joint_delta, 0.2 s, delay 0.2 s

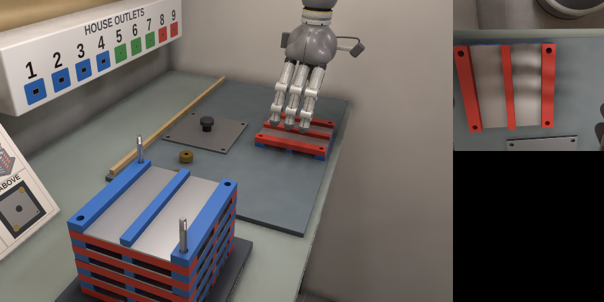R joints 60 43 50 96 -54 70 -118, 575 -229 110, -2 5 -100, -16 99 5, 152, tips 0 -101 171, 30 99 173, 0 99 173, -30 99 173. Torso joints 764. Base. Camera 270 530 462, 47 -72 -51, -82 -57 4

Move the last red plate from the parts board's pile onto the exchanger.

R511538494484468487456500t500500500i500500501m500501500r500500500 B500500500
